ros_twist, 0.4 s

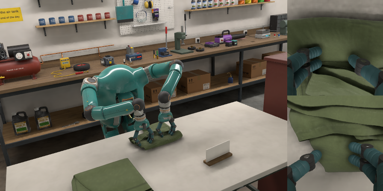R 590 -85 32, 0 7 -100, 0 100 7, 44, tips 0 -31 146, 12 30 147, -12 30 147. L 577 67 32, 0 0 -100, 0 -100 0, 43, tips 0 30 145, 12 -29 146, -12 -30 146. Base. Camera 1818 -615 781, -86 39 -33, 43 90 -8

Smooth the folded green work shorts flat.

right_twist: {linear: {x: -0.043, y: 0.000, z: -0.007}, angular: {x: 0.00, y: 0.00, z: 0.00}}
right_gripper: {position: 0.044}
right_thumb: {thumb_x: 0.000, thumb_y: 0.000, thumb_z: 0.000}
right_index: {index_x: 0.000, index_y: 0.000, index_z: 0.000}
right_middle: {middle_x: 0.000, middle_y: 0.000, middle_z: 0.000}
left_twist: {linear: {x: -0.045, y: 0.001, z: -0.005}, angular: {x: 0.00, y: 0.00, z: 0.00}}
left_gripper: {position: 0.043}
left_thumb: {thumb_x: 0.000, thumb_y: 0.000, thumb_z: 0.000}
left_index: {index_x: 0.000, index_y: 0.000, index_z: 0.000}
left_middle: {middle_x: 0.000, middle_y: 0.000, middle_z: 0.000}
cmd_vel: {linear: {x: 0.000, y: 0.000}, angular: {z: 0.000}}
